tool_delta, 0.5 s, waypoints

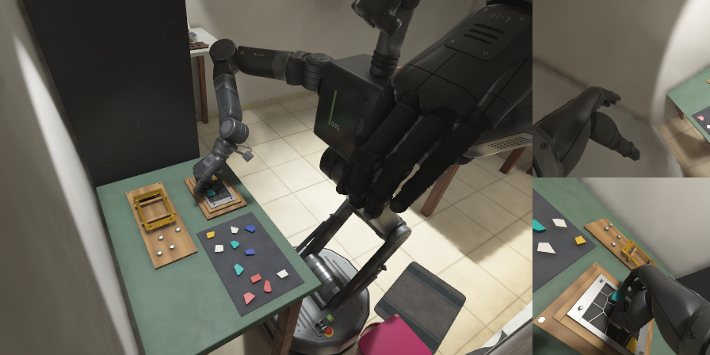R -144 731 763, -2 100 -1, -78 -3 -62, 10, tips 18 29 107, 18 63 108, 6 45 65, -10 42 57, -21 41 52. L 133 178 231, 0 100 0, 85 0 52, 96, tips 15 12 123, 21 -106 124, 4 -106 125, -13 -107 122, -28 -104 102. Base. Camera 756, 4 65 76, 100 -6 0

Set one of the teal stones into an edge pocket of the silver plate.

R500500506500500500490t500503498i500494498m500500500r500500500l500500500 L500500500 B500500500
